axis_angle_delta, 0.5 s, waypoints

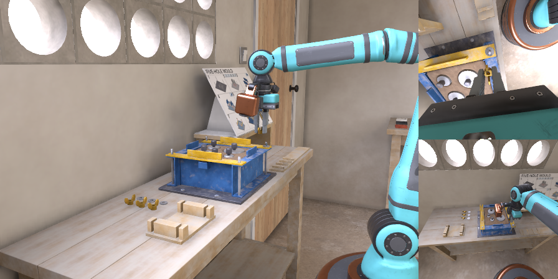R 502 25 170, 0 0 -100, -98 18 0, 17. Camera 304 1252 385, 29 -94 -20, -96 -30 -1

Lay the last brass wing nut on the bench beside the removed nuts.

position: 11.2 17.6 -0.5; rotation: 0.99 0.07 0.09 0.2; gripper: 0.0
